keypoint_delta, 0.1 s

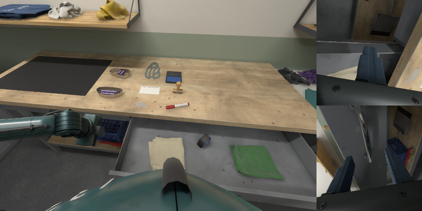R 264 621 20, -22 26 94, 5 97 -26, 50. L -247 487 305, 4 91 42, 10 -42 90, 0. Base. Head 6 46. Camera 1185, 0 72 70, 100 0 0

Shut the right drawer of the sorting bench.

R500502510500507498500493502 L500500500500498504500502496 B500500500 E500500
